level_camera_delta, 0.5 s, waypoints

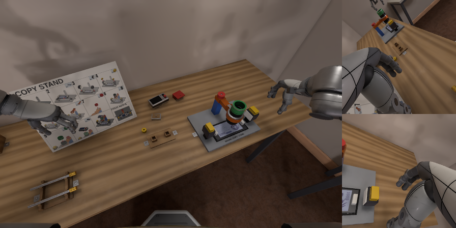R 443 484 442, 0 100 0, 9 0 100, 75, tips 11 6 134, 25 96 136, 7 97 136, -11 43 71. L -413 491 306, 0 100 0, -97 0 -23, 72, tips 11 -7 134, 25 -95 136, 7 -95 135, -11 -43 71. Base. Head 0 52. Camera 680, 0 79 62, 100 0 0

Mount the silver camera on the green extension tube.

R337464556500476500501t500500500i500500500m500500500r500500500 L499500500500500500501t500500500i500500500m500500500r500500499 B500500500
